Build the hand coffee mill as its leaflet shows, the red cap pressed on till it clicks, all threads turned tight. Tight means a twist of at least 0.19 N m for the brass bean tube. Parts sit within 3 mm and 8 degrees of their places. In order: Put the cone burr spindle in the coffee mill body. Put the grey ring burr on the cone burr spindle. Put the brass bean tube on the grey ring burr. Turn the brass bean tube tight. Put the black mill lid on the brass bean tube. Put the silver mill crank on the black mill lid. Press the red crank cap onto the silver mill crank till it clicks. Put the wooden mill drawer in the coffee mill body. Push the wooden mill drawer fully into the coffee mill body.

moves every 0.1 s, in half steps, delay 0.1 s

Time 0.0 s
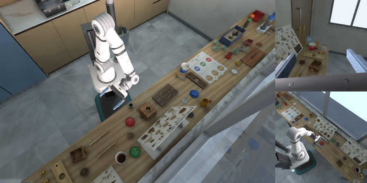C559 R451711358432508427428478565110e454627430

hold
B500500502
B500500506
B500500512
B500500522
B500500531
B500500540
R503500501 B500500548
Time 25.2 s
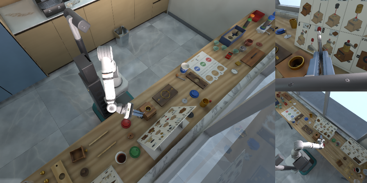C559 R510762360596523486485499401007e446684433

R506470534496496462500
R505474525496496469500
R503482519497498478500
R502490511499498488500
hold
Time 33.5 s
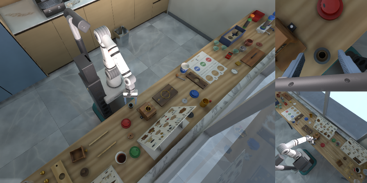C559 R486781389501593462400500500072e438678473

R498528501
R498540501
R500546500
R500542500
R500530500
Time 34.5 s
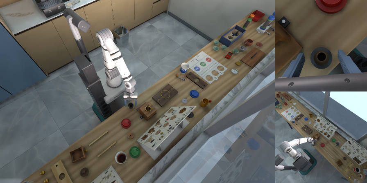C559 R486792389500592462400500500072e443678466

R500500500500500500460
R500500500500500500460
R500500500500500500460
R500500500500500500460
R500500500500500500460
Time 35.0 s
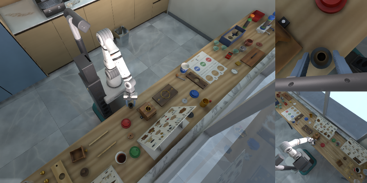C559 R486792389500592462400500500047e443678466

R500500500500500500490
R500500500500500500490
R500500500500500500490
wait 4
R500478500500498500500
R502452499
R503420498500496500500
R505402497500494500500
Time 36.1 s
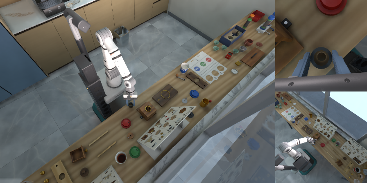C559 R486786389501593462400500499046e439678472

R509390496500492500500
R514390495500492500500
R523392492500490500500
R530394487500488500500
R544400483500486500500
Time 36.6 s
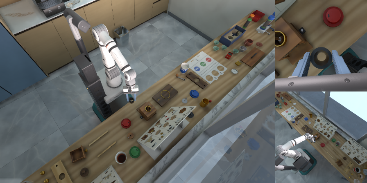C559 R490759388504593462400501491046e433679480

R559412477498484501500
R576434470498482501500
R592458465500480500500
R598488463499478498500
R595512465499480498500
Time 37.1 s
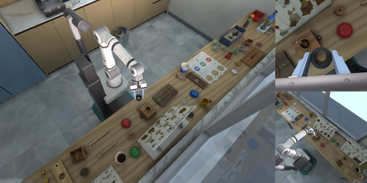C559 R508741381509593463403500475046e442678468

R576522473499484498500
R553522479500490500500
R527512489
hold
hold
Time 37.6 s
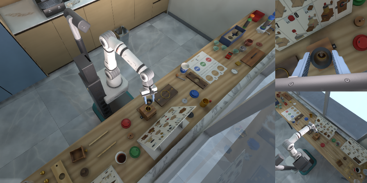C559 R522745375513592464406500466046e450678460

R498500501
R500502500
R498514501
R499530503
R499554503
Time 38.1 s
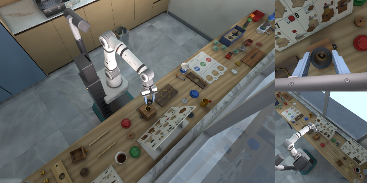C559 R522747376513592464406500466046e450678460

R501570502
R500578500502500499500
R498574501
R498558501
R499540503
